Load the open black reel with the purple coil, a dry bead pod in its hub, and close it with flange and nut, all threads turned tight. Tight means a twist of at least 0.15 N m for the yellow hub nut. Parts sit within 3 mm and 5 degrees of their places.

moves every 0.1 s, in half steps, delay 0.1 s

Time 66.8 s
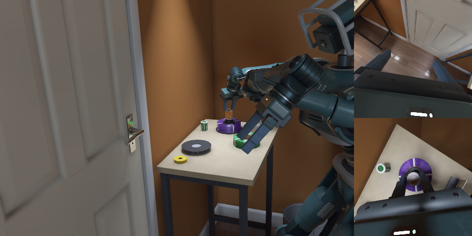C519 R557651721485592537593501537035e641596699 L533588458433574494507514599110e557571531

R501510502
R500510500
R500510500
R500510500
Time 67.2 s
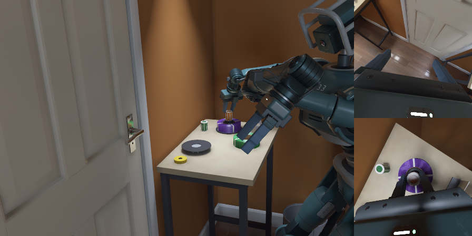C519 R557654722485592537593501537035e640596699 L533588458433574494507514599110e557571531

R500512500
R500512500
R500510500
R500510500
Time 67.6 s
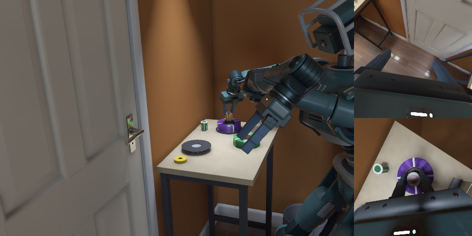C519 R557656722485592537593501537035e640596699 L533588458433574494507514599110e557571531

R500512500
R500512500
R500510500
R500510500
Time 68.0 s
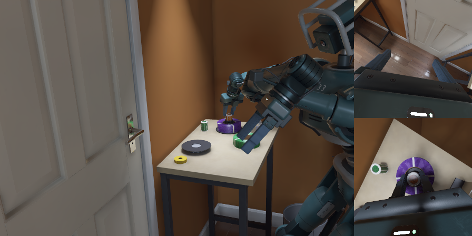C519 R557659722485592537593501537035e640596700 L533588458433574494507514599110e557571531

R500512500
R500512500
R500510500
R500510500
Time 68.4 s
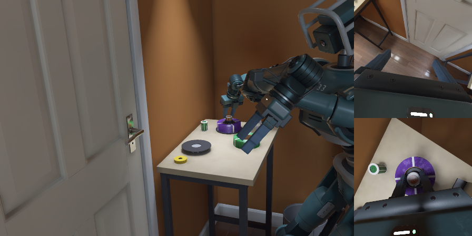C519 R557661722485592537593501537035e639596700 L533588458433574494507514599110e557571531

R500510500
R500508500
hold
hold
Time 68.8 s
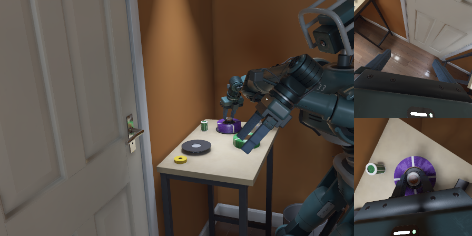C519 R557663722485592537593501537035e639596700 L533588458433574494507514599110e557571531

R500502500500500500509
R500500500
R500500500
hold
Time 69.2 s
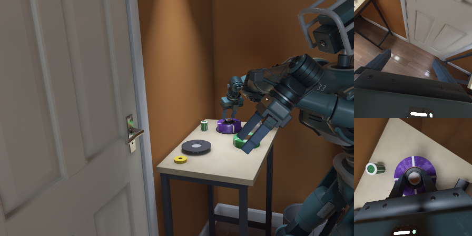C519 R557663722485592537593501537044e639596700 L533588458433574494507514599110e557571531

hold
hold
R500488500
R496476495
R480466471
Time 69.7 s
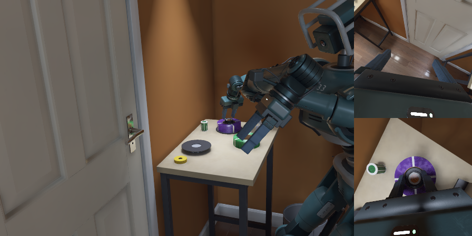C519 R556660721485592537593501537044e639596700 L533588458433574494507514599110e557571531

R460460443500498500500
R443472424500490500500
R436488416500482500503
R437500413500478500500
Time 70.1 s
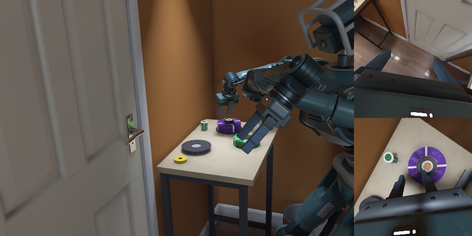C519 R547655709483592536591501541044e633594700 L533588458433574494507514599110e557571531

R436500411500476500500
R434500412500476500500e428482488
R434500412501476502503e427478484
R434500412501476502500e426484482
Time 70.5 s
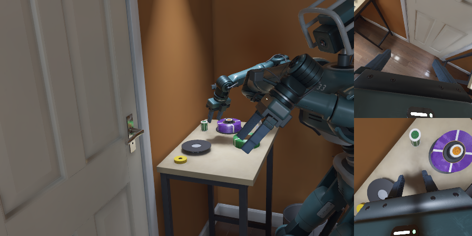C519 R532655688476591532581501558050e614590698 L533588458433574494507514599110e557571531

R436498411500474500500e423486475
R436500411500474500500
R434498412501476502504
R436500411500476500500
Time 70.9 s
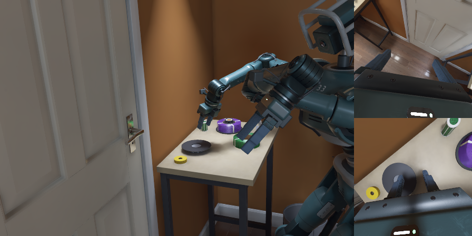C519 R520655671471591529571501571054e602588694 L533588458433574494507514599110e557571531

R437506413500474500500
R443518424500474500500
R456532438501476502500
R474540463501478502500
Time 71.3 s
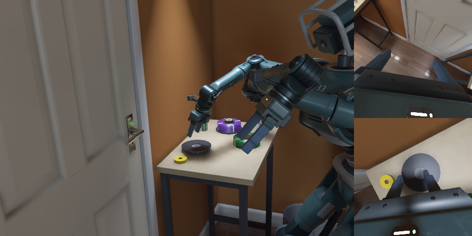C519 R506658653465591523555500584054e584588683 L533588458433574494507514599110e557571531

R489540483500480500503
R497530497500488500500
R497520499
R500512500
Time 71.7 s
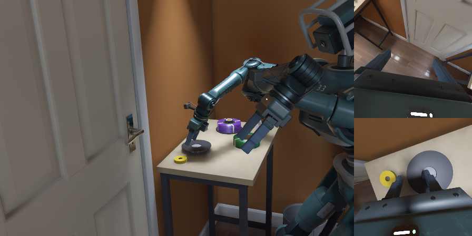C519 R505665650463591519546500589057e582590682 L533588458433574494507514599110e557571531

hold
hold
hold
R500508500500498500500
R500516500e497498497
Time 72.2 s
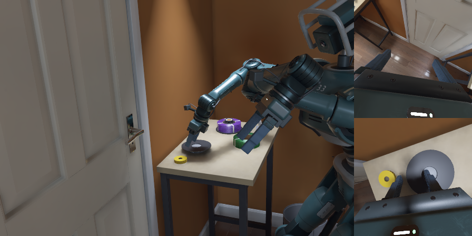C519 R505666650463591519546500589057e582591682 L533588458433574494507514599110e557571531

R503526501
R502530499
R502526499
R500514500
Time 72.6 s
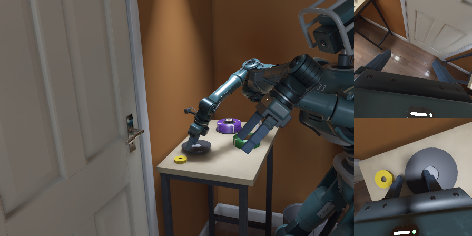C519 R505671650463591519546500589057e581592682 L533588458433574494507514599110e557571531

hold
hold
R500500500498500501460
R500500500498500501460
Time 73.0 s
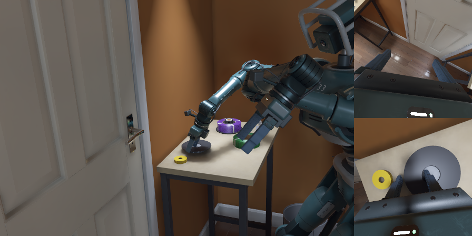C519 R505672650463591519546500589056e581593681 L533588458433574494507514599110e557571531

R500500500500500500460
R500500500500500500490
R500500500500500500490
R500500500500500500490
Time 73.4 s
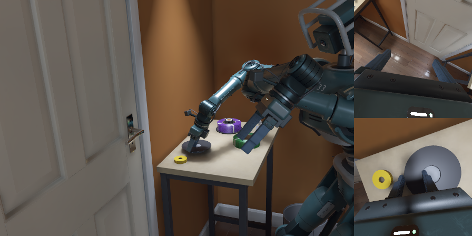C519 R505672650463591519546500589046e581593681 L533588458433574494507514599110e557571531

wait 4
R500494500
R500480500
R502448506
R510424515500502500500
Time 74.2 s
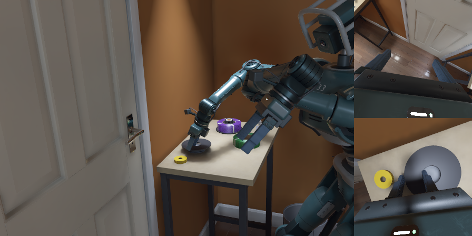C519 R505670650463591519546500589046e582592682 L533588458433574494507514599110e557571531

R527428541500506500500
R546450570500512500500
R557474589500516500500
R562492594500518500500e582502542
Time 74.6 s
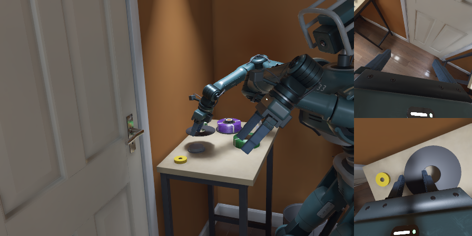C519 R512656661464591521551501586046e591588688 L533588458433574494507514599110e557571531

R564500595500518500500e581502534
R564502595499518498500
R564500595501518497500
R562500596502518499500
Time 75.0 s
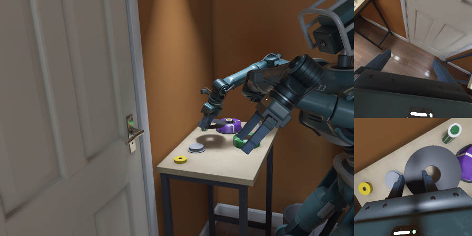C519 R526656681467591525562501579046e609589697 L533588458433574494507514599110e557571531

R562500596500518500500
R562500594500518500500
R560502590502518499500
R554504582502518499500
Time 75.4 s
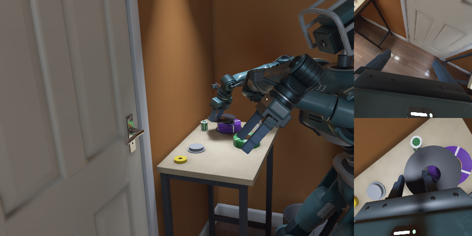C519 R539656702471591529572501570046e626593700 L533588458433574494507514599110e557571531

R541510563500518500500
R528516543500514500500
R516520524502510499500
R506518510
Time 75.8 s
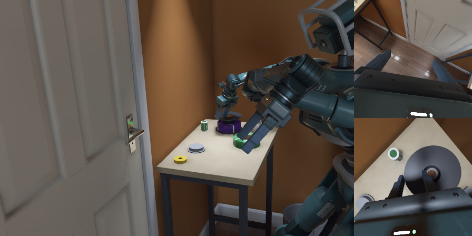C519 R547659714475591533580500561046e635595700 L533588458433574494507514599110e557571531

R501510502
R500504500
hold
hold
hold
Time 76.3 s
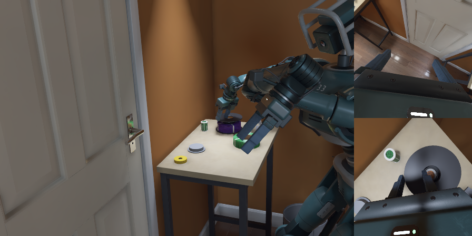C519 R547661715475591533580500560046e635595700 L533588458433574494507514599110e557571531

R499502498
R501504497
R501506497498500501500
hold
R502504499
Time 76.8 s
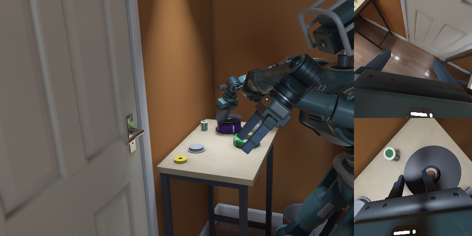C519 R547662714474591532580501560046e635595700 L533588458433574494507514599110e557571531

R502506499
R500506500
R498506501
R500506500
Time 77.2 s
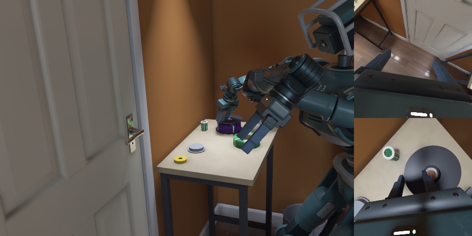C519 R548663714475591532580501560046e635595700 L533588458433574494507514599110e557571531

R500500500
hold
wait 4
R500500500500500500510
R500500500500500500507
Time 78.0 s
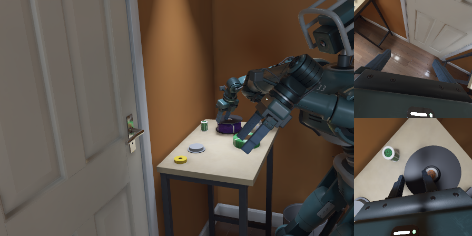C519 R548663714475591532580501560046e635595700 L533588458433574494507514599110e557571531

hold
hold
hold
hold
R499490498
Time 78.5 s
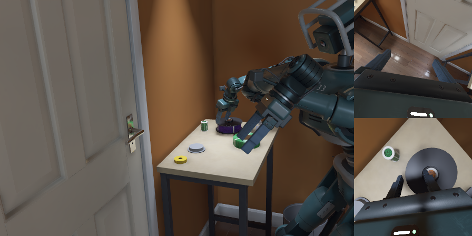C519 R548663714475591532580501560053e635595700 L533588458433574494507514599110e557571531

R495478493
R478468468500496500500
R456466438501490497500
R443478417501474493500
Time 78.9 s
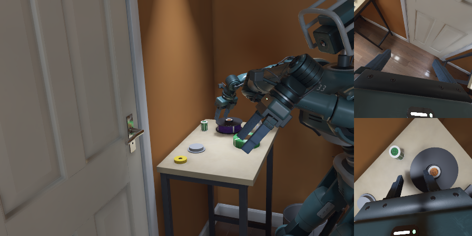C519 R545658709474591532579501562053e634595700 L533588458433574494507514599110e557571531

R438492411502458488503
R437502409503444486500
R437502407503436486504
R438500406502434484500e423482481
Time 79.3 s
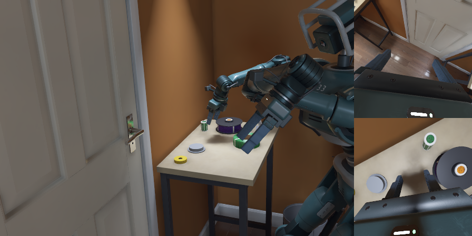C519 R530656688472593524548492587059e616592698 L533588458433574494507514599110e557571531

R439500408502434484500
R437500407503434486500
R439502408500434485505
R441500407500434485500
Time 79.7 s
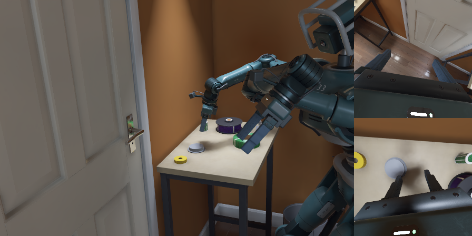C519 R518656670474596514507488599063e602589694 L533588458433574494507514599110e557571531

R441500407503434486503
R441500407503434486500e416490441
R442502409502434484503
R442502409502434484500
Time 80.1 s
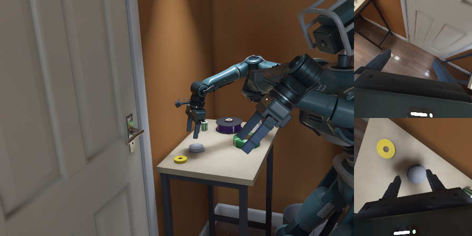C519 R504657648483598504453489587070e580587680 L533588458433574494507514599110e557571531

R443506413503434486500
R452522424503434486500
R463540441503434486500
R480548467501440487500
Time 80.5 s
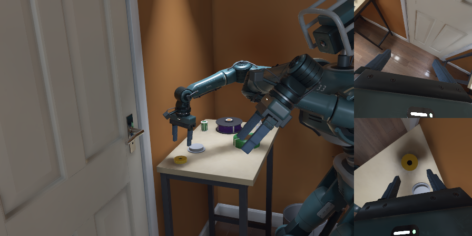C519 R495660633493600500420494560070e568590666 L533588458433574494507514599110e557571531

R493544488500450489503
R499532498500468494500
R500520500501484497500
R500510500
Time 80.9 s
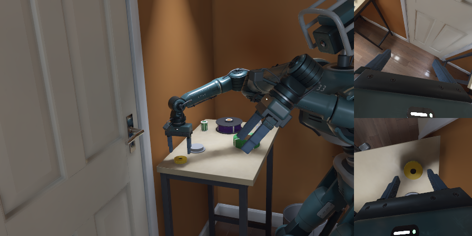C519 R493668630500600500405500532073e562597656 L533588458433574494507514599110e557571531

hold
R499502503
hold
hold
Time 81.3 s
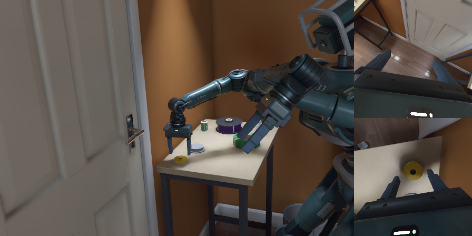C519 R493669630500600500405500532073e562597656 L533588458433574494507514599110e557571531

hold
R500508500
R500518500
R499530503
R499534503
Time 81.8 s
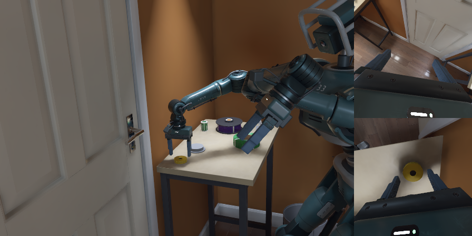C519 R493672630500600500405500532073e562598656 L533588458433574494507514599110e557571531

R500528500
R500516500
hold
hold
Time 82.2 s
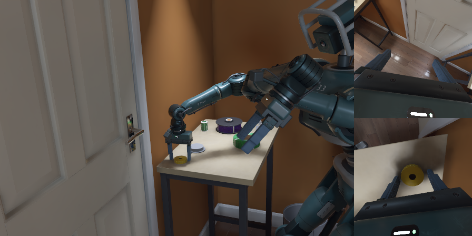C519 R493677631500600500405500531073e561601654 L533588458433574494507514599110e557571531

R500500500500500500460
R500500500500500500460
R500500500500500500460
R500500500500500500460
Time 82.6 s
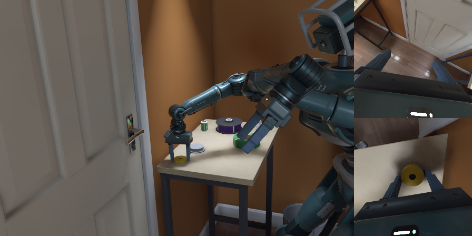C519 R493677631500600500405500531058e561601654 L533588458433574494507514599110e557571531

R500500500500500500490
R500500500500500500490
R500500500500500500490
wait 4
R500494500
R500482500
R500452500500498500500
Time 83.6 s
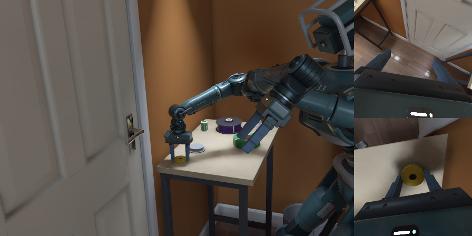C519 R493676631500600500405500531057e562600655 L533588458433574494507514599110e557571531

R501424502500496500500
R513410516500488500500
R527416534500480500500
R543442558500472500500
